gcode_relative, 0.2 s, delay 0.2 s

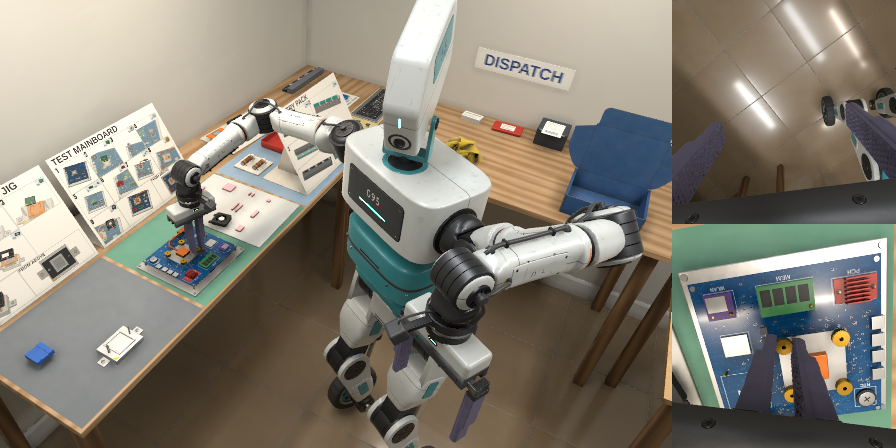R 431 -437 54, 0 0 -100, 98 19 0, 17. L 362 447 415, 0 0 -100, 0 -100 0, 128. Base. Camera 767 748 1146, -44 -63 -64, -84 54 5

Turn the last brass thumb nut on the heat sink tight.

T1 G91 G1 X0.0 Y0.0 Z-0.4 A0.0 B0.0 C-7.5 S0.0
